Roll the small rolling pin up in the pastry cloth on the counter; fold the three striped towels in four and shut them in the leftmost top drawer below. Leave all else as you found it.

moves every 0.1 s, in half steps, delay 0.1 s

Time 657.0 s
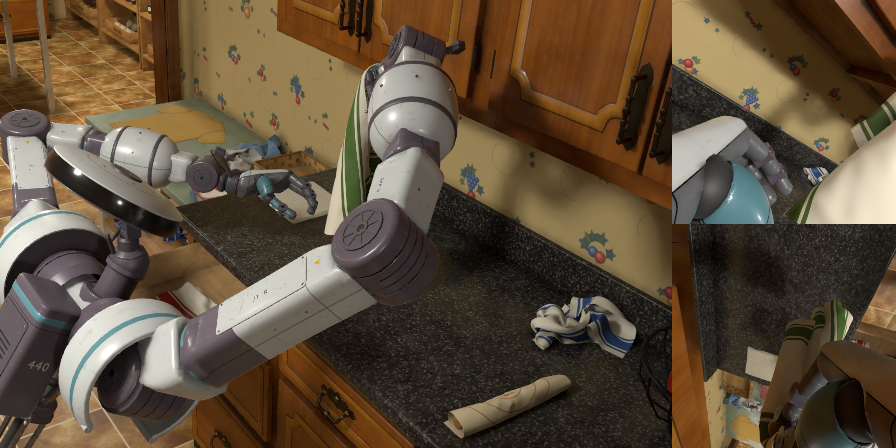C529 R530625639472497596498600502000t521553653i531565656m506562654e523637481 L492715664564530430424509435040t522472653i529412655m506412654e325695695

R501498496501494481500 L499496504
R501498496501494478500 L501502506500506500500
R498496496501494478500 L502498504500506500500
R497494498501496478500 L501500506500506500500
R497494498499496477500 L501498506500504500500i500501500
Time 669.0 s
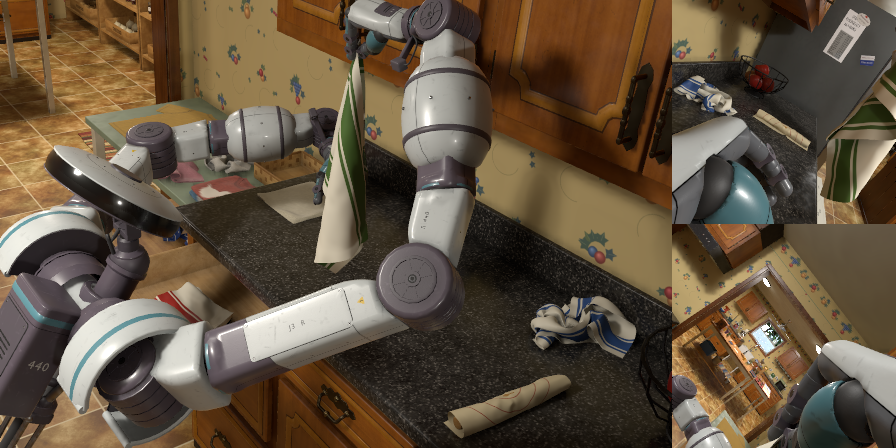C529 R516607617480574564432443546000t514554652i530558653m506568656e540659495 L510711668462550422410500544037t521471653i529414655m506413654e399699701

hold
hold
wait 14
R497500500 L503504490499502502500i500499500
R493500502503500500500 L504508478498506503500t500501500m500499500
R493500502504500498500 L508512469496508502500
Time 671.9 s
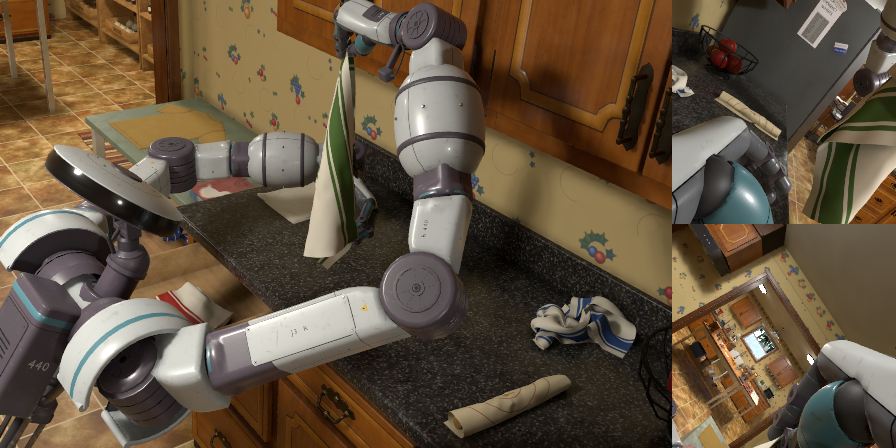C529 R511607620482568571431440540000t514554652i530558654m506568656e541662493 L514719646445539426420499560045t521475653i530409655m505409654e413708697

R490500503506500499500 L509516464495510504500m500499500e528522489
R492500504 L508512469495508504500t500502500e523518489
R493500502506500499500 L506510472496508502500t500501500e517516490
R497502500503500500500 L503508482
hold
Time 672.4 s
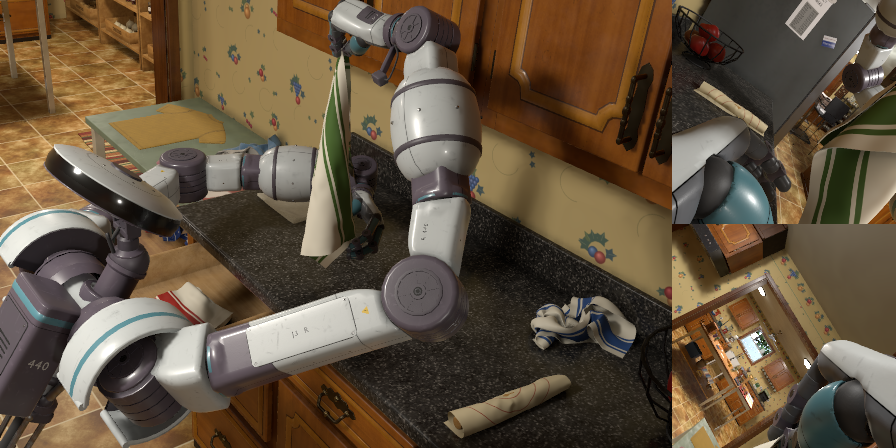C529 R509607620482565574430439538000t514554652i530558654m506568656e542663492 L516722638438534429425500566049t521477653i530407655m505407654e419713695

hold
hold
hold
hold
hold
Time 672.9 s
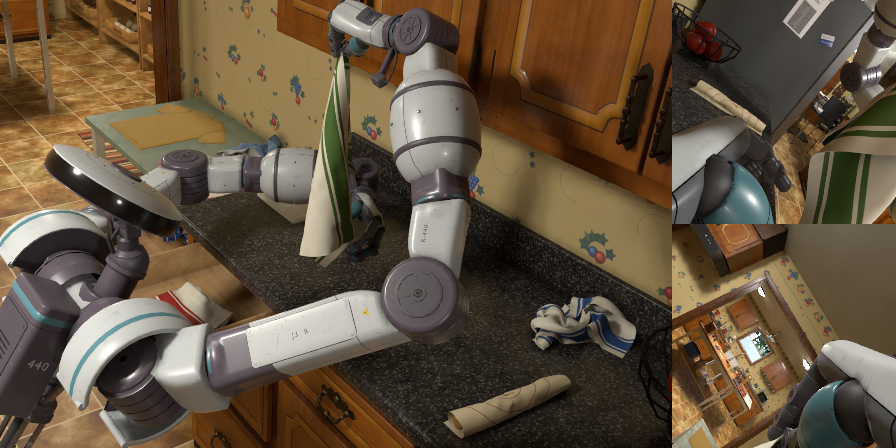C529 R509607621482565574430439537000t514554652i530558654m506568656e542664492 L516723637437534430425500567050t521477653i530407655m505407654e420713694

hold
hold
hold
hold
hold
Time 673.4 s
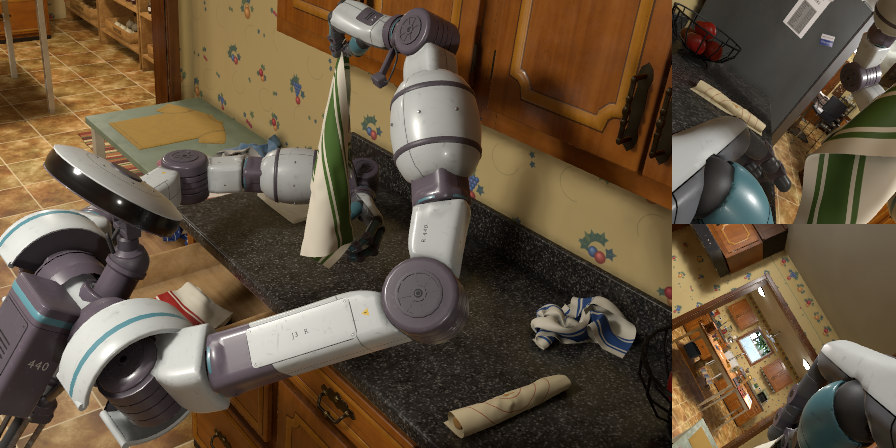C529 R509607620482565574430439537000t514554652i530558654m506568656e542664492 L516723637437534430425500567050t521477653i530407655m505407654e420713694

hold
hold
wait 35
L501502496t500502500i500498500m500498500
L502504491
L502506487500498500500t500504500i500497500m500496500
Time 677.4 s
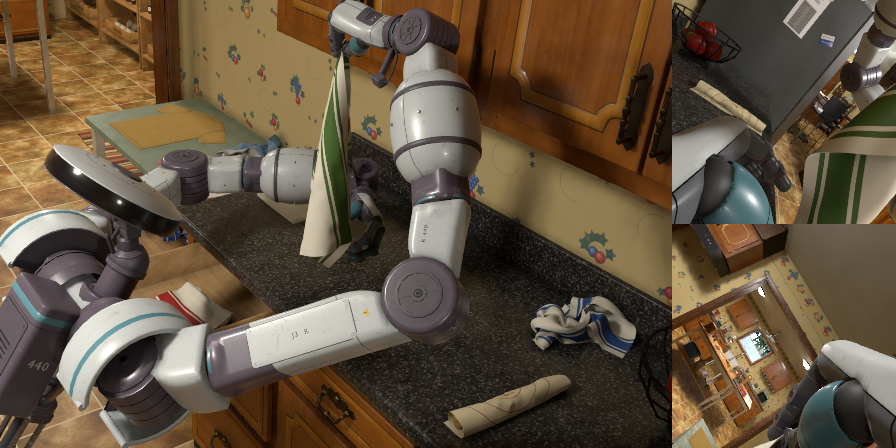C529 R509607620482565574430439537000t514554652i530558654m506568656e542664492 L516723637437534430425500567050t521477653i530407655m505407654e420713694

L501508486t500501500i500499500m500499500
L501508486t500504500i500496500m500496500
L501508486t500501500i500499500m500499500
L501506486t500504500i500496500m500496500
L499506484500498500500t500501500i500499500m500499500
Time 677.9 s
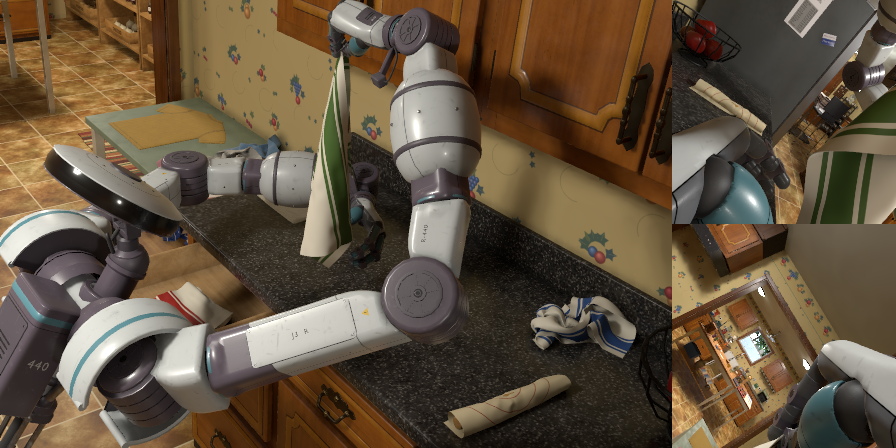C529 R509607620482565574430439537000t514554652i530558654m506568656e542664492 L517724633438534429425500566058t521481653i530403655m505403654e420714694

L496506485t500505500i500496500m500496500
L492506487t500505500i500495500m500496500
L491504488i500496500
L491502488
L490502487
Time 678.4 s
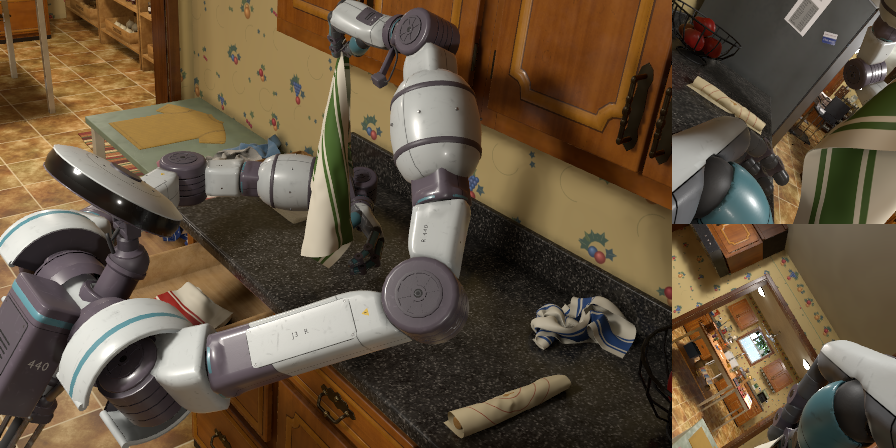C529 R509607620482565574430438537000t514554652i530558654m506568656e542664492 L516726629438534429424500565069t521487653i530397655m505398654e419715695

L488502489
L487502488
L487502488
L488502489
L490500490
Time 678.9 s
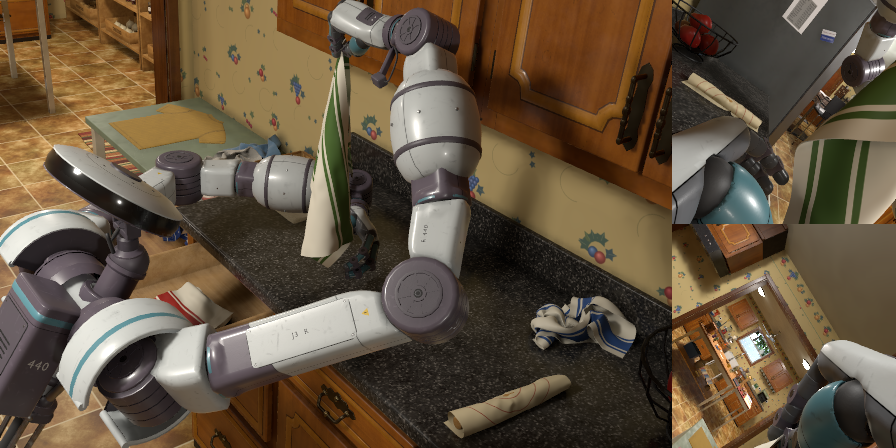C529 R509607620482565574430438537000t514554652i530558654m506568656e542664492 L513727626439534429424500565070t521487653i530397655m505397654e416715696

L489500492
L490500493
L494500495
hold
L500500500
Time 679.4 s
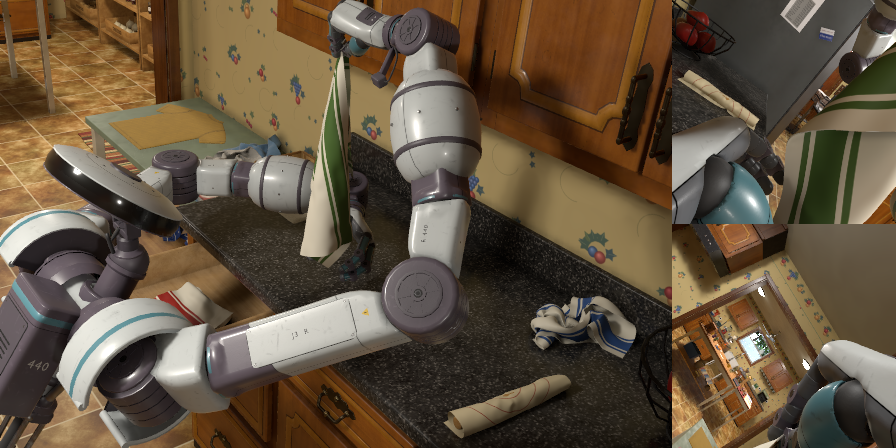C529 R509607620482565574430438537000t514554652i530558654m506568656e542664492 L510727624439534429424500565070t521487653i530397655m505397654e414715697

hold
Lt500497500i500502500m501502500
L496498502t500494500i500505500m501505500
L492496504t500492500i500506500m500506500
L491494506t500491500i500508500m500508500
L491494506t500490500i500509500m500510500
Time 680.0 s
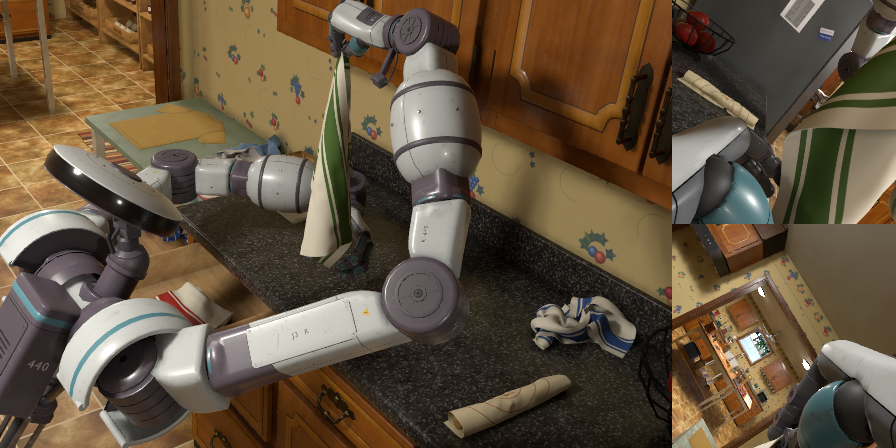C529 R509607620482565574430438537000t514554652i530558654m506568656e542664492 L509726625439534429424500565059t521481653i530402655m506402654e413715697

L495496504t500490500i500511500m500511500
L499498502t501495499i500505499m500502499
Lt500502500i500501500m500501500
Lt500501500i500502500m500502500
Lt500498501i500504501
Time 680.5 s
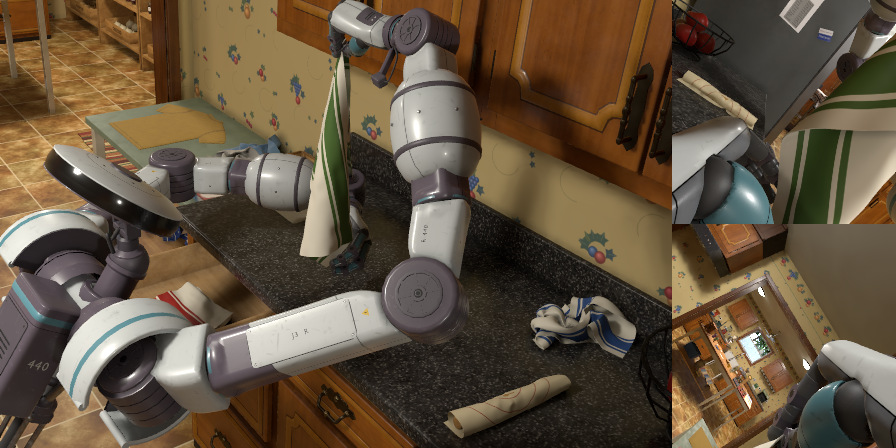C529 R509607620482565574430438537000t514554652i530558654m506568656e542664492 L508726625439534429424500565042t521473653i530412654m506411654e412714698

Lt500496500i500505500m500505500
Lt500495500i500506500m500505500
Lt500495500i500506500
Li500506500m500505500
Lt500496500i500506500m500505500
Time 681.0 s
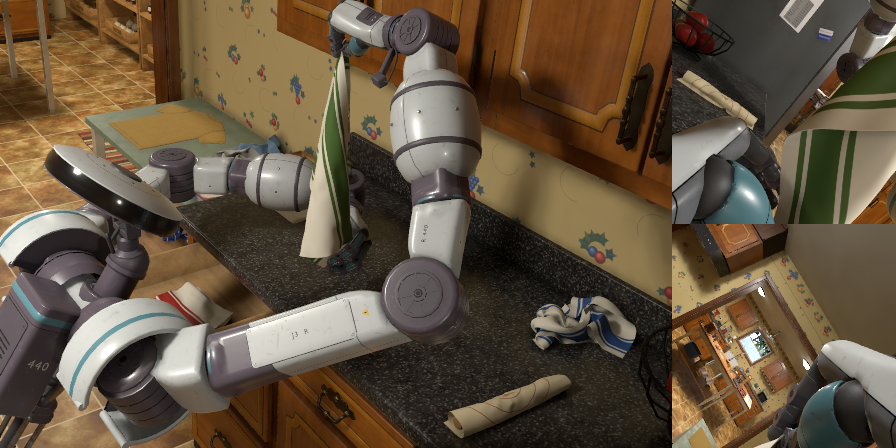C529 R509607620482565574430439537000t514554652i530558654m506568656e542664492 L508726625439534429424500565028t522467653i530420655m506418654e412714698

Lt500496500i500506500m500505500
Lt500495500i500506500m500505500
Lt500495500i500506500m500505500
Lt500495500i500506500m500505500
Lt500495500i500507500m500505500
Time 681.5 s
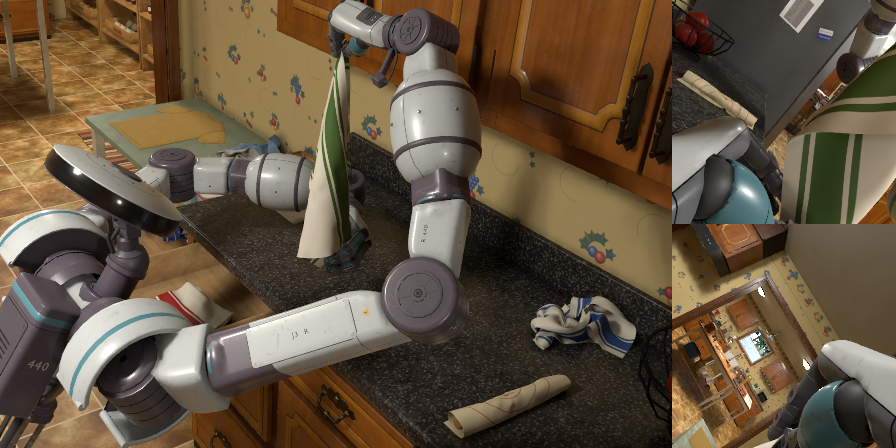C529 R509607620482565574430439537000t514554652i530558654m506568656e542664492 L508726625439534429424500565013t522461653i530429655m506426654e412714698

Lt500495500i500507500m500505500
Lt499495500i500507499m500505500
Lt499495500i500506499m500505500
Lt500495500m500505500
Lt500493500m500505500
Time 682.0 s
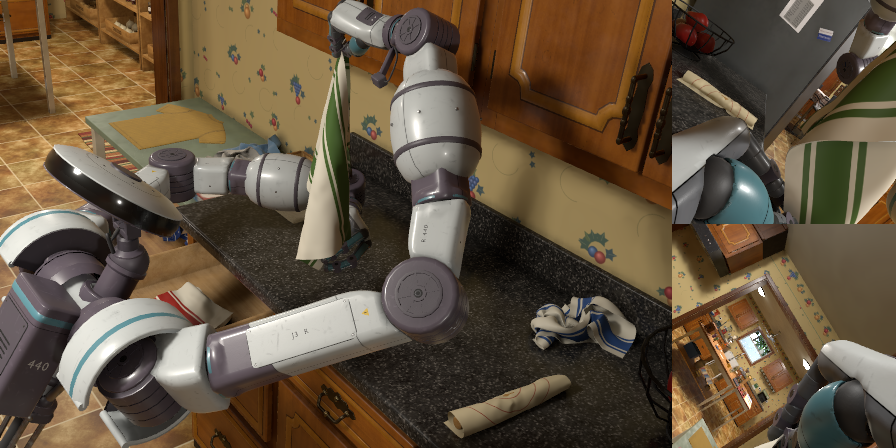C529 R509607620482565574430439537000t514554652i530558654m506568656e542664492 L508726625439534429424500565000t521455654i530437655m506434655e412714698

Lt501497499m500505500
Lt502484495i499510497m500504498
Lt504471489i499517493m500507496
Lt505463484i499523489m501509494
Li498523489
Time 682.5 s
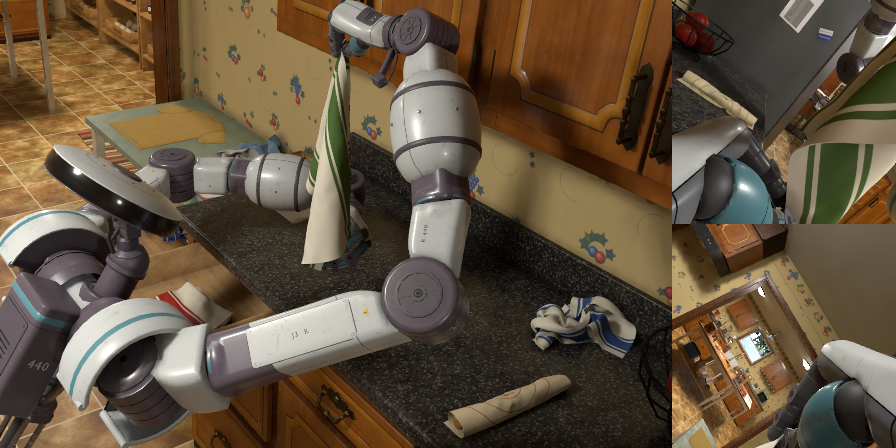C529 R509607620482565574430439537000t514554652i530558654m506568656e542664492 L508726625439534429424500565000t520450653i532439655m506440653e412714698

Lm501507496
hold
hold
hold
hold
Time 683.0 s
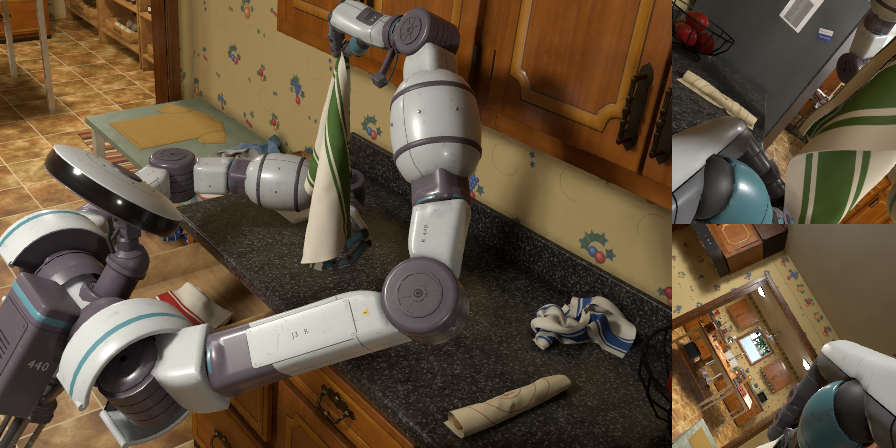C529 R509607620482565574430439537000t514554652i530558654m506568656e542664492 L508726625439534429424500565000t519450653i530438655m506441653e412714698

hold
hold
hold
hold
hold
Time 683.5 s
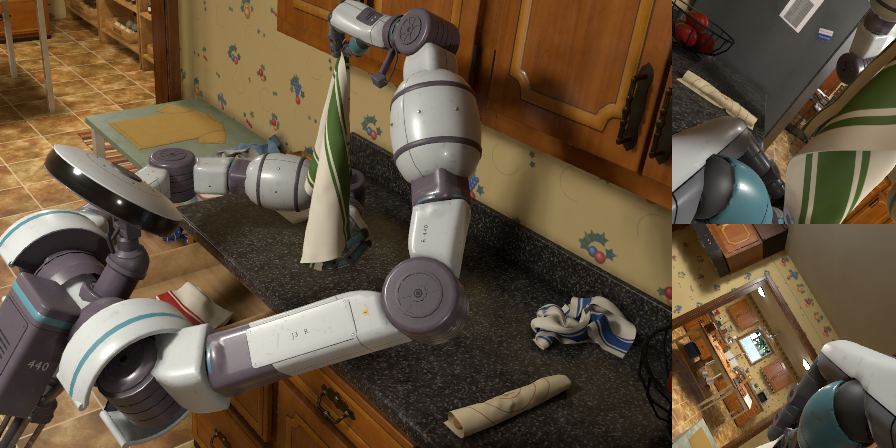C529 R509607620482565574430439537000t514554652i530558654m506568656e542664492 L508726625439534429424500565000t519450653i530438655m506441653e412714698

hold
hold
hold
hold
hold
hold
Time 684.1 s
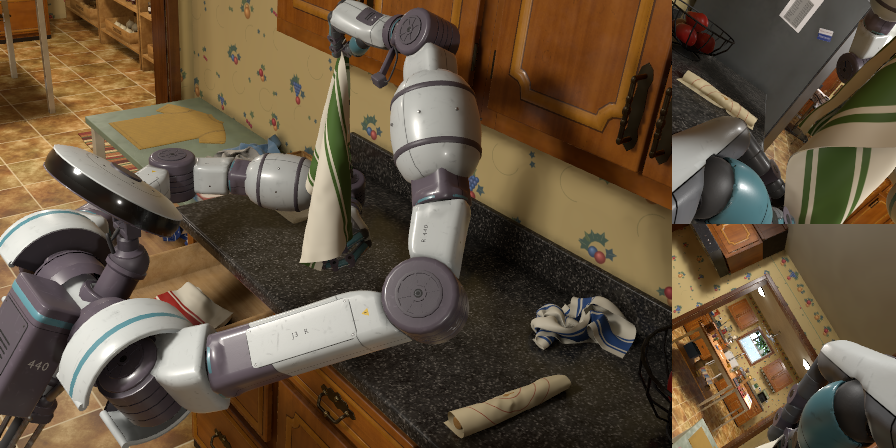C529 R509607620482565574430439537000t514554652i530558654m506568656e542664492 L508726625439534429424500565000t519450653i530438655m506441653e412714698

hold
hold
hold
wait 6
R496506499501502498500 L509500512504498495500
R493512500 L516502522506496489500
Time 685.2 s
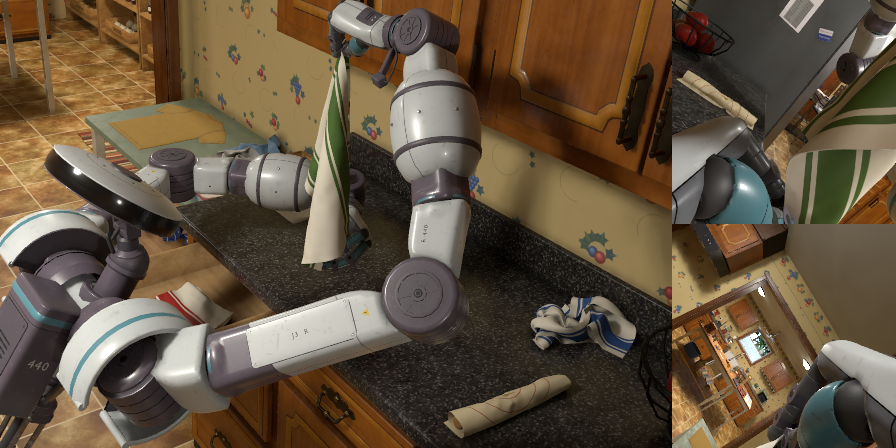C529 R509607620482565574430439537000t514554652i530558654m506568656e542664492 L508726625439534429424500565000t519450653i530438655m506441653e412714698

R491516498500502497500 L521502528508496486500
R493518500501504496500 L523502532509496484500
R491520498501504496500 L525500533512494484500
R490520497501504496500 L525500536512494484500
R490520497501504496500 L525500536511494481500
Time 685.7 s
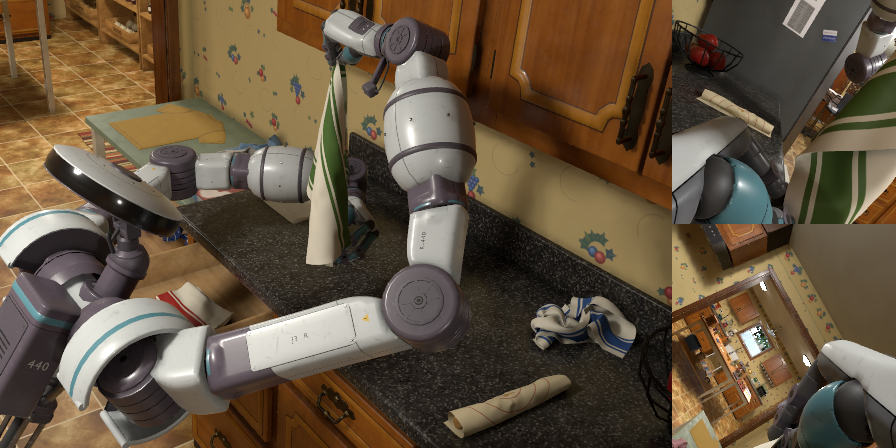C529 R507612620487565575430440539000t514554652i530558654m506568656e542665489 L515727633447548430422505562000t519449653i530438655m506441653e413712697

R488522499501504496500 L527500537513494480500
R488526499501504496500 L529500539514494478500
R488526499501504496500 L529500541515492479500
R488526496501504496500 L531500543515492479500
R487526498501504496500 L529496544515492476500
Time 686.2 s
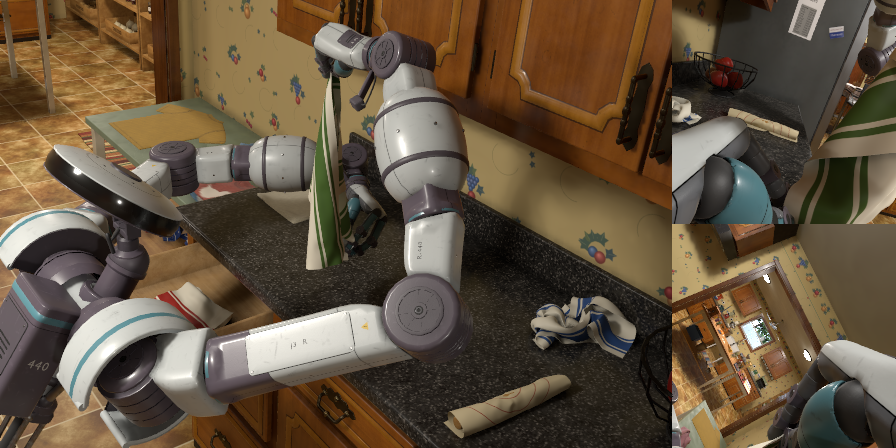C529 R505617620492565576429443541000t514554652i530559654m506568656e542666484 L522727643460562433420512559000t519449653i530438655m506441653e413709697

R487526498502506494500 L529494544515494476500
R487528500502506494500e499506482 L530496547515492476500
R484528498501506496500e500510483 L533496547516492475500
R487530498501506496500e500510480 L532496548516492475500
R487530498502506494500e497504478 L530494547516492475500
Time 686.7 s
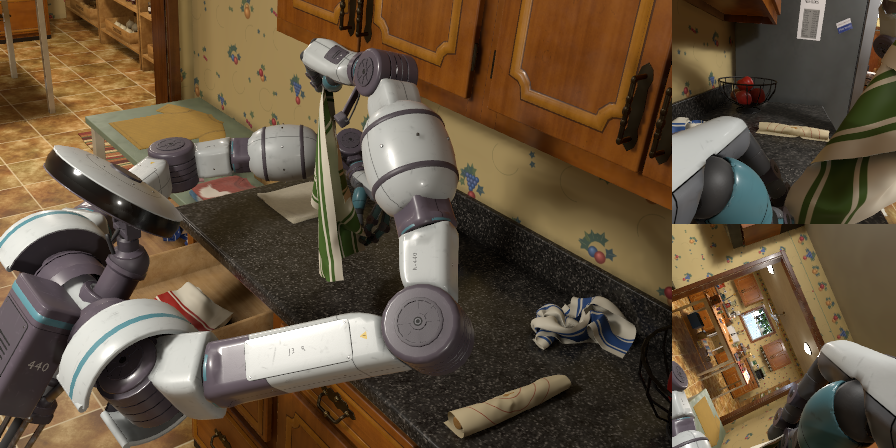C529 R501625620499564577429446544000t514554652i530559654m506568656e542667479 L532727656481578441420522555000t519449653i530438655m506441653e413707697

R487530498502504494500 L528494546516492475500
R484530498501504496500 L527494545516492475500
R484528498501506496500 L527494545516490475500
R487528498500506493500 L525492541516490475500
R487528498500506493500 L523488539519492474500
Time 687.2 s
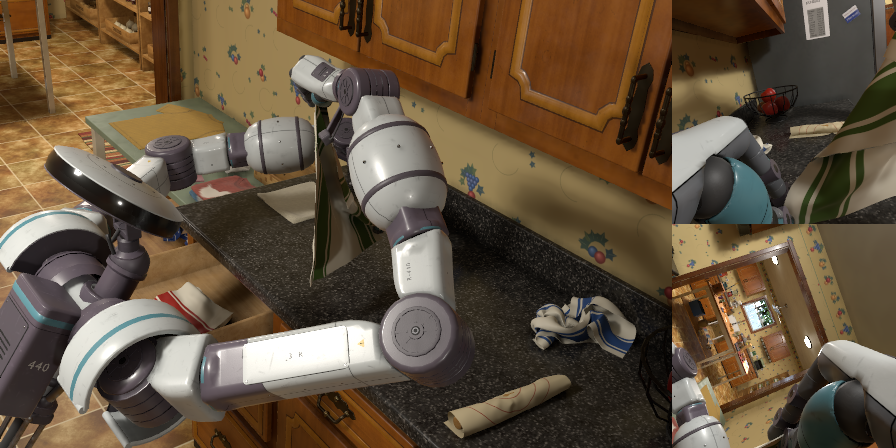C529 R498633619506563578428448547000t514555652i530559654m506568656e541668474 L540726668503588452421532553000t519449653i530438655m506440653e411706698

R487528498502506494500 L521482535518492476500
R487528498501506496500 L522480534516492475500
R487526498501504496500 L521478533515492476500
R486526499501504496500 L518478533515492476500
R487528500501506496500 L518476533515492476500
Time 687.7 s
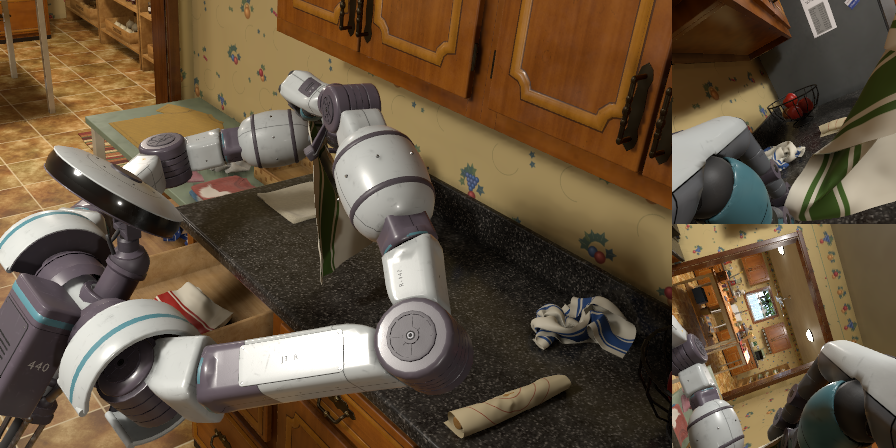C529 R495640619512562578428451550000t514555652i530559654m506568656e539667469 L547721678525590466426541553000t519449653i530438655m506440653e407705699

R486528499501506496500 L518476533514492478500e492508504
R485530496502506494500 L517472530510494483500
R487532498502506494500 L517472530508496486500
R487532498500506493500 L517468530507496490500
R484532498500506493500 L517466530506496492500
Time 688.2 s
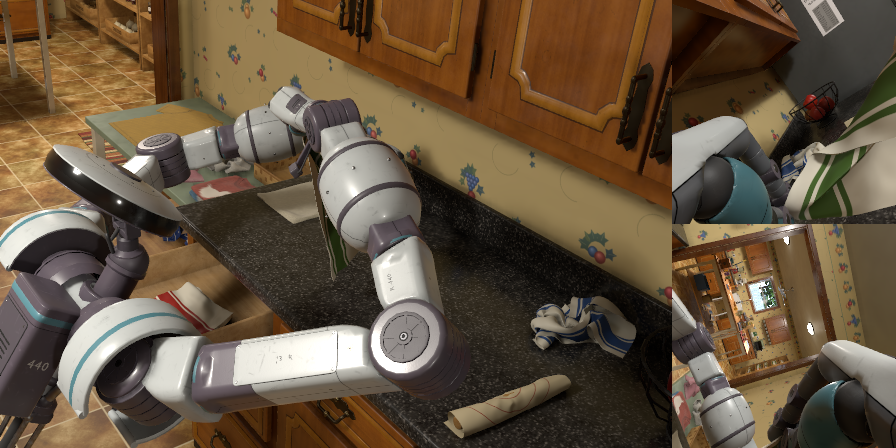C529 R491648618519560578429454553000t514555652i530559654m506568656e537665464 L552714687541588476430547554000t519449653i530438655m506440653e406705700

R484530498502506494500 L514462528506498492500
R484530498501506496500e491492488 L514462525506498492500
R487528498501506496500 L512462524506496492500
R488528499501504496500 L512466521505496494500
R493516500 L508478513504498495500
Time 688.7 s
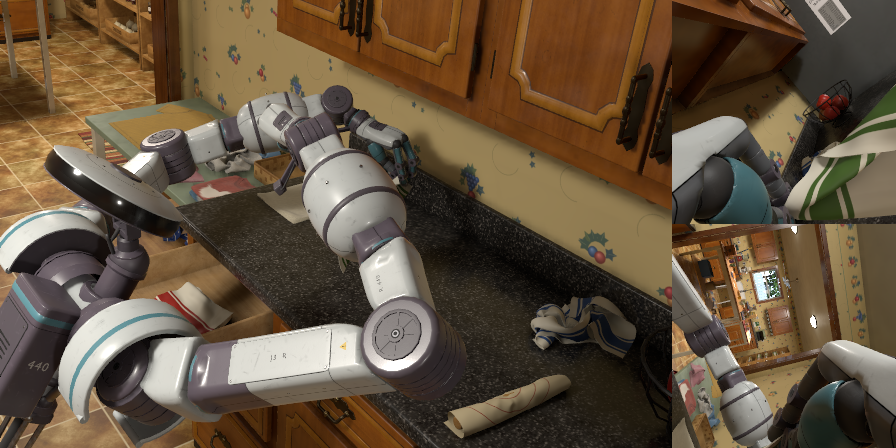C529 R488656618526559577430457557000t514555652i530559654m506568656e534662461 L556705694547586481432549554000t519449653i530438655m506440653e409702698

hold
hold
hold
L499500502
hold
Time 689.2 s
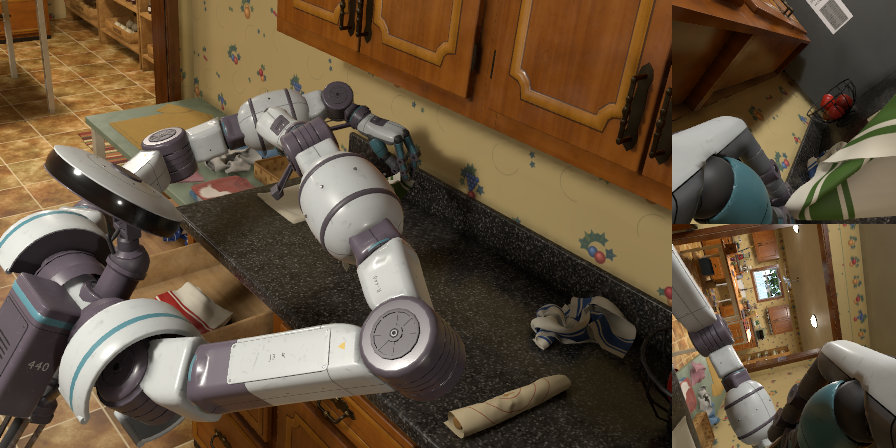C529 R487657618527558577429457557000t514555652i530559654m506568656e533661460 L556703695549586483432550554000t519449653i530438655m506440653e410701698

hold
L499500502
hold
hold
hold
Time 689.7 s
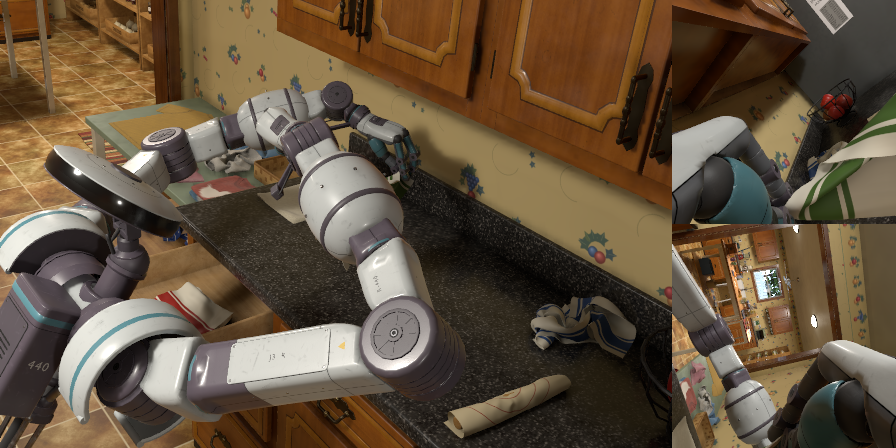C529 R487657618526558577429458557000t514555652i530559654m506568656e533661460 L556703695549585483432550554000t519449653i530438655m506440653e410701698

hold
hold
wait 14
R502494501499500502500 L499510492496500502500
R500488503498498503500 L497520483492500507500
R501484506498498506500 L498530479492500511500
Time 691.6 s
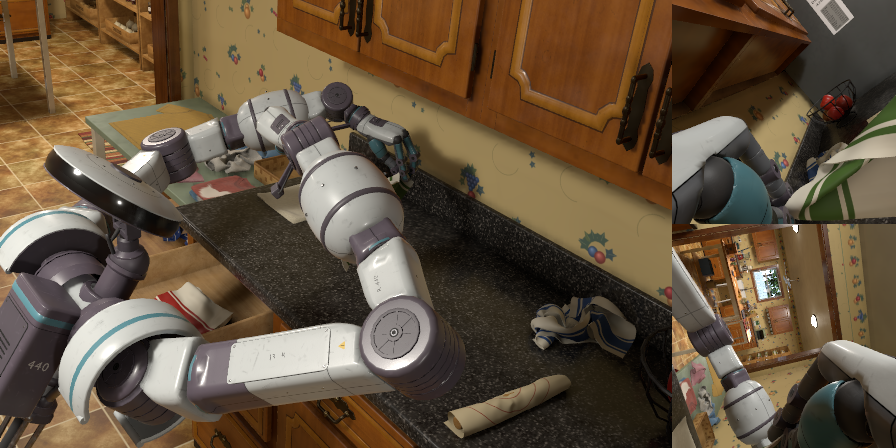C529 R487656618526559577430457557000t514555652i530559654m506568656e533661460 L556704694548586481432550553000t519449653i530438655m506440653e410701698

R502484507498498506500 L499530474490500513500
R502482507498496506500 L497530470489500512500
R502482507498496506500 L495530469489500512500
R504482508498496506500 L493532470488500513500
R504478508497496508500 L492532467486502515500
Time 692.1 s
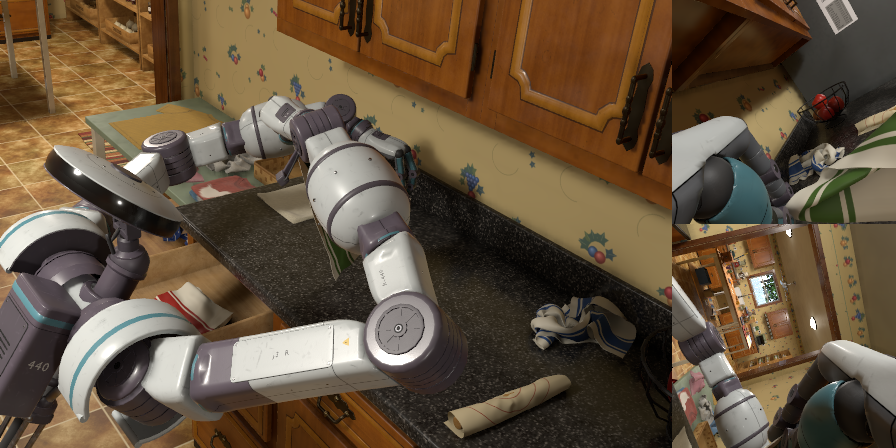C529 R488653620521561576430455556000t514555652i530559654m506568656e535662464 L555711688540588474427547549000t519449653i530438655m506440653e410703698

R504478508497496508500 L492532464486502515500
R507478508497496508500 L491532461488500516500
R507476508497496508500 L490530460488500516500
R506474509496494509500 L488526459485500516500
R507472510496494509500 L485528456485500516500
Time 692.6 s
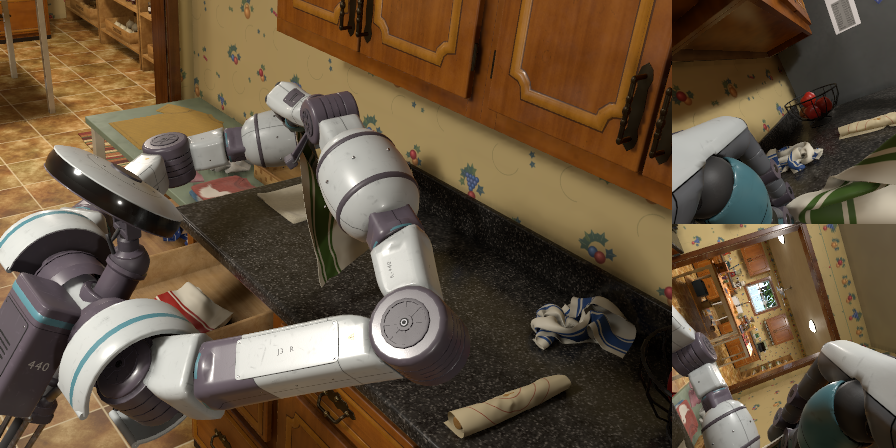C529 R489646622513565575431452554000t514554652i530559654m506568656e537662469 L552720677526589463421542544000t519449653i530438655m506440653e410704698

R509472512497496508500 L484528454485500516500
R510470510498496509500 L484526451485502516500
R510470510498496509500 L482524447485502516500
R513470510496496509500 L479522445485500516500
R512470511496496509500 L478520446486500515500
